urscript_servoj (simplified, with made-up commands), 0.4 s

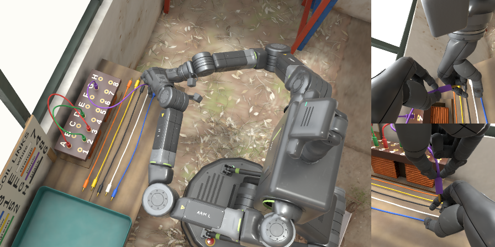R joints 22 44 -27 113 43 -50 47, 502 -166 74, 14 53 -83, 99 -1 15, 8, tips 15 31 124, 15 63 126, 7 43 74, -10 41 66, -21 39 59. L joints 79 4 -80 88 42 -59 16, 523 -163 161, 39 2 -92, -40 90 -15, 0, tips 15 -37 124, 17 -55 125, 7 -44 66, -10 -42 59, -21 -40 54. Torso joints 257. Base. Camera 341 439 1509, 1 -35 -94, -94 -32 10
right: servoj([0.3924, 0.7650, -0.4738, 1.9737, 0.7445, -0.8690, 0.8290])
right: rq_move(235)
right: set_thumb([0.015, 0.031, 0.124])
right: set_index([0.015, 0.063, 0.126])
right: set_middle([0.007, 0.043, 0.074])
right: set_ring([-0.010, 0.041, 0.066])
right: set_little([-0.021, 0.039, 0.059])
left: servoj([1.3842, 0.0778, -1.3987, 1.5299, 0.7280, -1.0260, 0.2866])
left: rq_move(255)
left: set_thumb([0.015, -0.037, 0.124])
left: set_index([0.017, -0.055, 0.125])
left: set_middle([0.007, -0.044, 0.066])
left: set_ring([-0.010, -0.042, 0.059])
left: set_little([-0.021, -0.040, 0.054])
set_torso([0.257])
set_base([0.000, 0.000, 0.0000])

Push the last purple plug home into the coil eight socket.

right: servoj([0.5459, 0.8964, -0.5700, 1.8264, 1.2024, -0.8038, 0.3129])
right: set_index([0.015, 0.063, 0.125])
right: set_middle([0.006, 0.043, 0.074])
left: servoj([1.4781, 0.0181, -1.4595, 1.4717, 0.6798, -0.9620, 0.0922])
left: set_thumb([0.016, -0.041, 0.123])
left: set_index([0.017, -0.051, 0.124])
left: set_middle([0.007, -0.044, 0.067])
left: set_ring([-0.010, -0.041, 0.060])
set_base([0.000, 0.000, -0.0004])
